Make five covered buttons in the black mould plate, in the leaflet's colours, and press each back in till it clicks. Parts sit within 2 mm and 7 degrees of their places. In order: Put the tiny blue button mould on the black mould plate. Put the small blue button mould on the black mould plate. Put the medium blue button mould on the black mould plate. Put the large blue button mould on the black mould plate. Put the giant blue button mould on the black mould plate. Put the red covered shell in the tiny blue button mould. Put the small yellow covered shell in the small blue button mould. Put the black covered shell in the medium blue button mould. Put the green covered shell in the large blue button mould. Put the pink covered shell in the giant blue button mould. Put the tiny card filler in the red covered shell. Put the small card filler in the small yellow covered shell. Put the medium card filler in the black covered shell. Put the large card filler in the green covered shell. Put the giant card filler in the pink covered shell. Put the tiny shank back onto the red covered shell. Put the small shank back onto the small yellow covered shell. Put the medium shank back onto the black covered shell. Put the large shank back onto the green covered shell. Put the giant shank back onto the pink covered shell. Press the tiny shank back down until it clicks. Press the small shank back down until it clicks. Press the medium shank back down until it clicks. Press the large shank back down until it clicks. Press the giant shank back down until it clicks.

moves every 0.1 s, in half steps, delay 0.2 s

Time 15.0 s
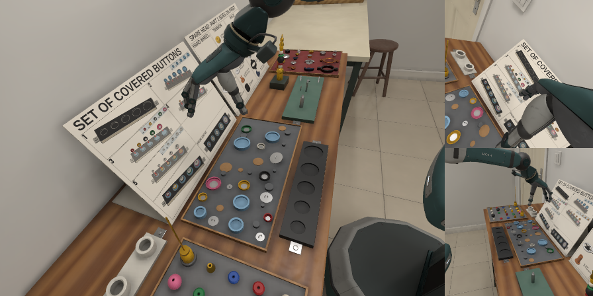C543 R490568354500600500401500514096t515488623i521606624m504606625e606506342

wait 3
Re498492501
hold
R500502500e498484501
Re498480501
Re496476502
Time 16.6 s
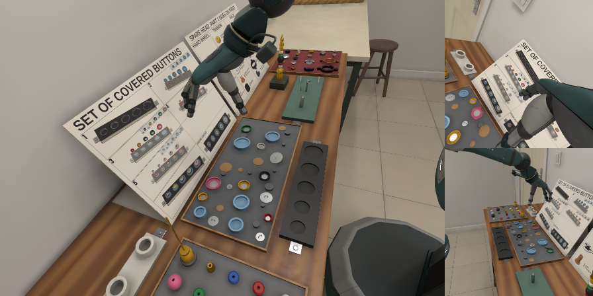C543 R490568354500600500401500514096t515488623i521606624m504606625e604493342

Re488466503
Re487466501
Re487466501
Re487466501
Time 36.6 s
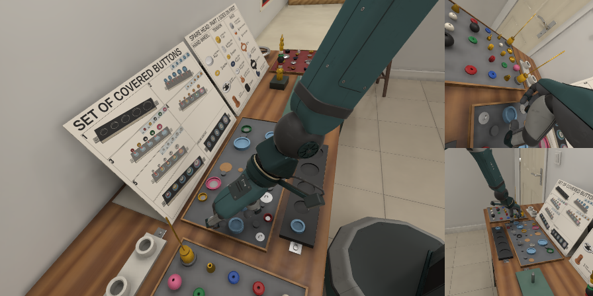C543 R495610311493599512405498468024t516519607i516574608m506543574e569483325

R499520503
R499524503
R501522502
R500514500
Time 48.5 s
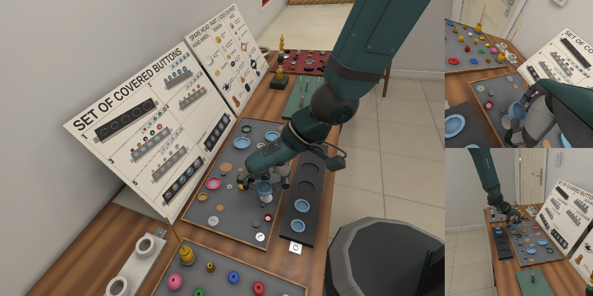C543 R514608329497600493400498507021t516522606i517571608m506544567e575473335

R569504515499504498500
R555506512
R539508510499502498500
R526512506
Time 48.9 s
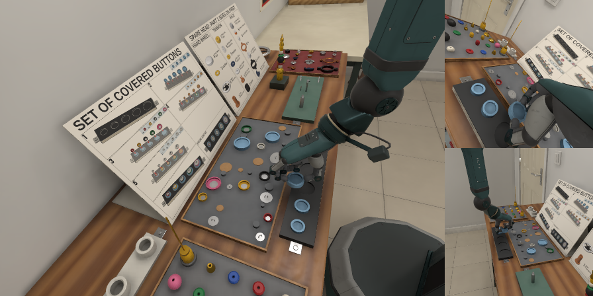C543 R532608332497600493401497510021t516522606i517571608m506544567e577469337

R515512505
R505510502500500500500
hold
hold
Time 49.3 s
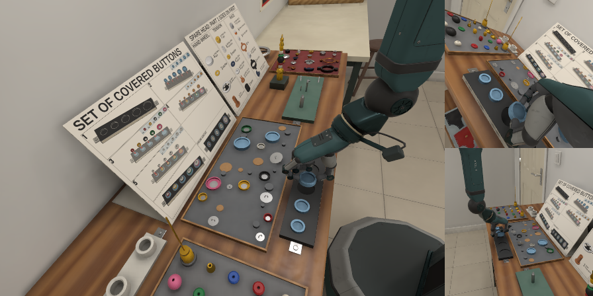C543 R538610334497600493401498511021t516522606i517571608m506544567e576470338

hold
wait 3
R501508497501498502500
R501516497
R500522496502496504500
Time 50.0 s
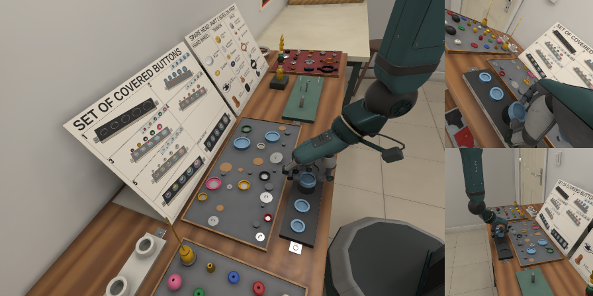C543 R538610334497600493401498511021t516522606i517571608m506544567e576471338

R498520496
R501518497502498504500
R500514500502498504500
hold
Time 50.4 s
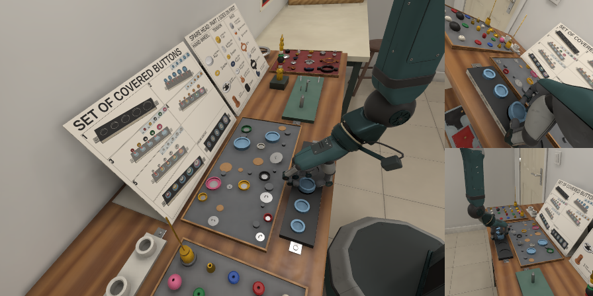C543 R538615333495600494401495509021t516522606i517571608m506544567e573475337

R500504500t500501499
R500502500t500501500i500499500
Rt500499500i500501500
Rt500496501i500503500
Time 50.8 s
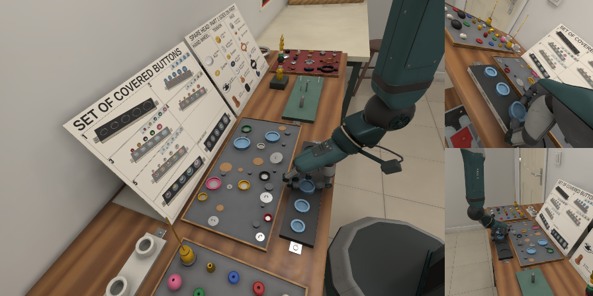C543 R538616333494600495400494508021t516522606i517571608m506544567e572477337

Rt499496501i500503500
hold
Rt499497501
hold
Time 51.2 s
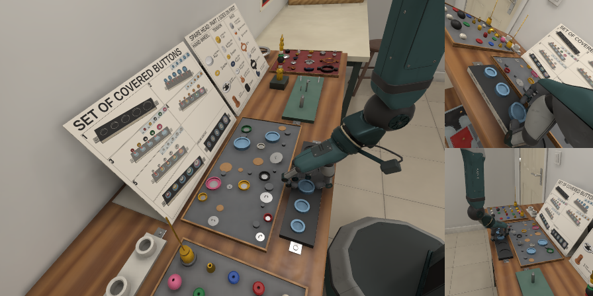C543 R538616333494600495400494508025t516520606i517574608m506544567e572477337

Rt499497500
hold
Rt500497500
Rt500497500
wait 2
R502494499t501497500
R501484502
R499470509500502500500t501500500i500501500m500500502
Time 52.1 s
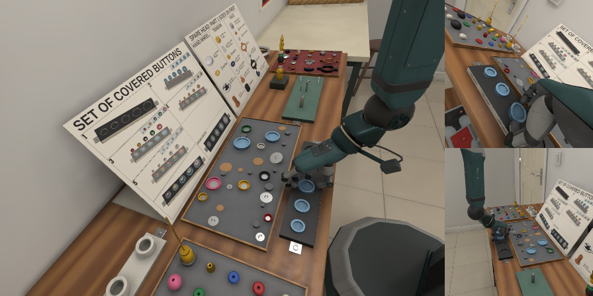C543 R538616333494600495400494508027t515517607i517575608m506544567e572477337

R496462521500504500500t500498502i499505502m500500504
R489466546502510499500m500500505
R482476570502516499500i499503501m500500504
R477488590503518497500m500500503
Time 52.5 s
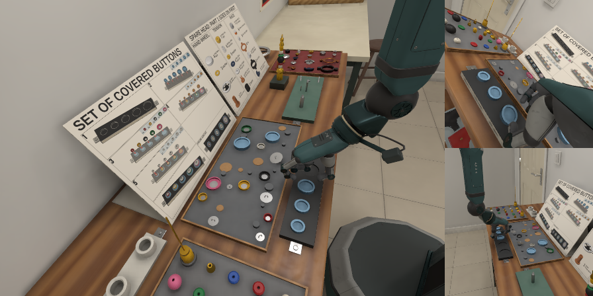C543 R537610336494600495401494510031t516515608i516578609m506544570e575472338

R476496603503520497500
R475500610503520497500
R475500610503520497500m500500501
R479500600503516497500
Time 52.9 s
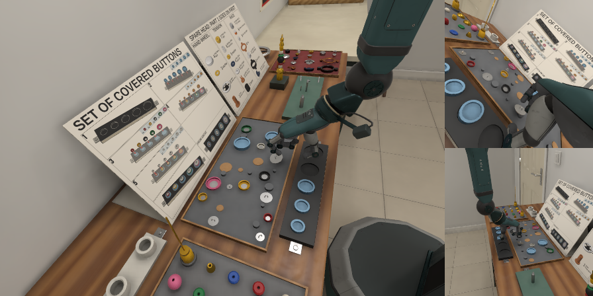C543 R533607355495600498403496524033t516514609i515579610m506544573e578469348

R482502586503514497500
R486504571502510499500
R489506557502508499500
R493510540502506499500
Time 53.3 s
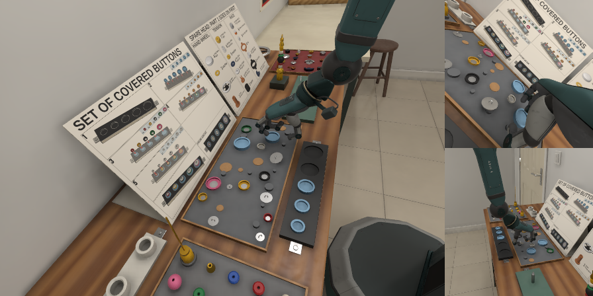C543 R528608374498600500406498535033t516514609i515580609m506544574e580471359

R497512523
R498510512
R500506506
hold
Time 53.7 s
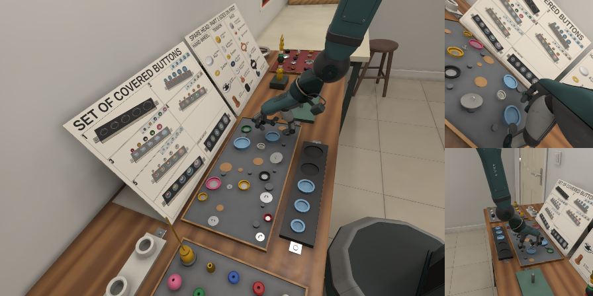C543 R526610381498600501408498538033t516514609i515580609m506544574e580473363

hold
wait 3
R500508500
R500514500
R500520500
